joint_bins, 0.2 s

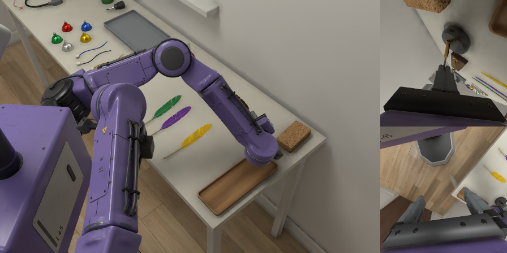R joints 121 11 100 106 84 117 -120, 288 56 303, 0 0 -100, 0 100 0, 94. L joints 112 23 28 80 39 118 -44, 555 432 91, -7 91 -40, -81 -28 -51, 3. Torso joints 646. Camera 474 -368 965, -10 65 -76, 99 10 -4

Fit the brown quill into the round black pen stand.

128 128 128 128 128 128 128 255 125 127 129 124 128 127 128 0 128
